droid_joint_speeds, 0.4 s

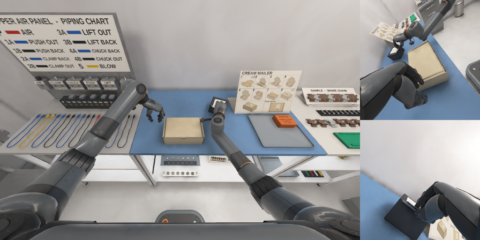R joints 21 18 -23 63 -68 -38 100, 736 -261 949, 65 -26 -71, 67 -24 70, 0, tips 16 40 123, 24 55 125, 6 56 125, -13 40 61. L joints 37 31 -24 90 67 -90 -39, 587 141 998, -8 12 -99, -21 97 14, 25, tips 17 -26 124, 25 -68 124, 6 -68 125, -15 -68 120. Torso joints 763. Base. Head 0 49. Camera 128 0 1516, 66 0 -75, 0 -100 0

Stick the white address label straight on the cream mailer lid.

[-0.10, 0.02, 0.04, 0.41, 0.32, -0.12, -0.46, 1.00, 0.000, 0.000, 0.000, 0.000, 0.000, 0.000, 0.000, 0.000, 0.000, 0.000, 0.003, -0.007, -0.02, 0.01, 0.01, 0.03, 0.00, -0.01, 0.01, 0.73, 0.000, 0.000, 0.000, 0.000, 0.000, 0.000, 0.000, 0.000, 0.000, 0.000, 0.000, 0.000, 0.000, 0.000, 0.000, 0.000, 0.00, 0.00]
